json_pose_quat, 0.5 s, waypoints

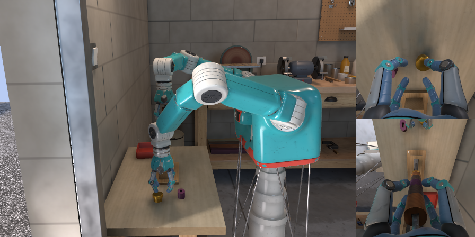R 459 24 253, -1 -1 -100, 69 -73 0, 38, tips 0 -25 123, 26 0 123, 0 26 123, -26 0 123. L 475 212 53, 0 0 -100, 75 66 0, 48, tips 0 31 123, 30 0 123, 0 -30 123, -31 0 123. Base. Camera 462 1248 604, -4 -96 -27, -100 5 -2
{"right": {"position": [0.459, 0.024, 0.253], "rotation": [0.002, 0.929, 0.370, -0.005], "gripper": 0.038, "thumb": [0.000, -0.025, 0.123], "index": [0.026, 0.000, 0.123], "middle": [0.000, 0.026, 0.123], "ring": [-0.026, 0.000, 0.123]}, "left": {"position": [0.475, 0.212, 0.053], "rotation": [0.001, -0.412, -0.911, -0.002], "gripper": 0.048, "thumb": [0.000, 0.031, 0.123], "index": [0.030, 0.000, 0.123], "middle": [0.000, -0.030, 0.123], "ring": [-0.031, 0.000, 0.123]}, "base": [0.000, 0.000, 0.000]}

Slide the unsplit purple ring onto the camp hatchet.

{"right": {"position": [0.459, 0.023, 0.248], "gripper": 0.015, "thumb": [0.000, -0.012, 0.119], "index": [0.010, 0.000, 0.117], "middle": [0.000, 0.010, 0.117], "ring": [-0.010, 0.000, 0.117]}, "left": {"position": [0.409, 0.199, 0.060], "rotation": [0.002, -0.412, -0.911, -0.001], "gripper": 0.049, "index": [0.032, 0.000, 0.123], "middle": [0.000, -0.032, 0.123], "ring": [-0.032, 0.000, 0.123]}}
